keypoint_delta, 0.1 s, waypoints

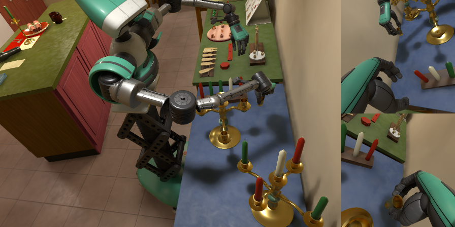R 250 818 826, 0 100 2, 44 -1 90, 23, tips 15 25 124, 24 63 125, 6 64 125, -10 42 56, -22 42 51. L 210 747 1149, 0 100 0, -32 0 95, 42, tips 16 -18 124, 23 -75 125, 6 -75 125, -10 -40 66, -21 -39 60. Base. Camera 1022, -15 70 70, 98 22 0

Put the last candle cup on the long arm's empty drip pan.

R461486532512499509486499487t501514497i499494498m500492497r500500500l501499501 L500500499500499502499500502t500500500i500500500m500500499r500500500l500500500 B500500500
